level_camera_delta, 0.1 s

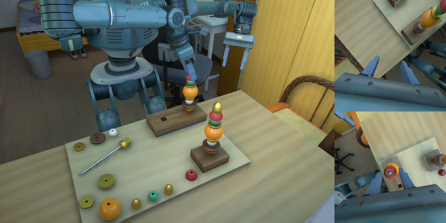R 80 403 733, 33 94 9, 27 -1 -96, 47. L 265 435 855, -17 91 -38, -91 0 41, 60. Base. Camera 1404, 0 62 79, 100 0 0

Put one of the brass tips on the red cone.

R496478499500500500501 L500500500
